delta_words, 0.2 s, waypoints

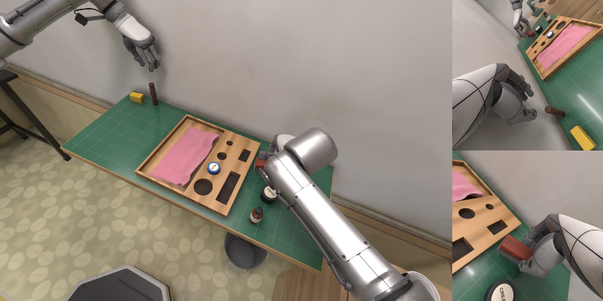R 193 501 357, 1 100 1, 13 -1 99, 27, tips 15 28 134, 26 71 135, 7 70 135, -11 45 63. L -240 396 675, 8 98 17, -91 0 41, 26, tips 15 -29 134, 26 -72 136, 7 -72 135, -11 -44 71. Base. Camera 574, 7 78 62, 100 -9 0

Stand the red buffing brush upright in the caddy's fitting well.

R left 18 up 6 near 7 ccw 10 close 15t501518495i499492498m499490496r500501498 L right 0 open 1t500500500m500500500r500501500 B500500500
